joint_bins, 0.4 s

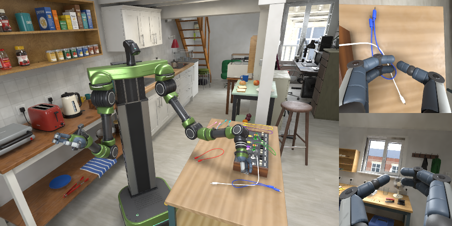R joints 38 3 140 55 -51 29, 501 -468 450, 69 -52 51, -68 -70 22, 21, tips 0 -19 129, 12 18 131, -12 18 131. L joints 22 37 76 42 -83 98, 735 404 105, 40 10 -91, 51 -85 12, 4, tips 0 11 129, 12 -10 130, -12 -10 131. Torso joints 529. Base. Camera 1390 -337 877, -84 37 -39, 42 91 -5

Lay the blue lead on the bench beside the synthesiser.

128 128 128 128 128 128 42 128 128 128 128 128 128 128 128 128 132 138 101 123 110 163 8 128 128 128 128 128 128 128 128 128 128 128 128 128
